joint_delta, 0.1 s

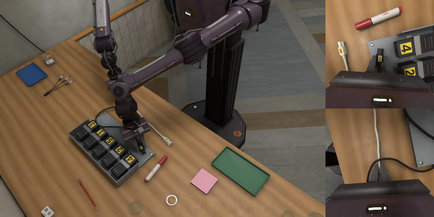R joints 94 46 -125 99 -41 8 -120, 480 -164 30, 5 34 -94, 99 -15 0, 5. L joints 86 -8 -131 38 -68 16 34, 619 100 27, 8 25 -97, 95 -31 0, 20. Torso joints 749. Base. Camera 924 654 957, -42 -51 -75, -70 71 -9

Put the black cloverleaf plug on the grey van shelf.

R500500500500500500500495 L500505502510505490506520 B500500500
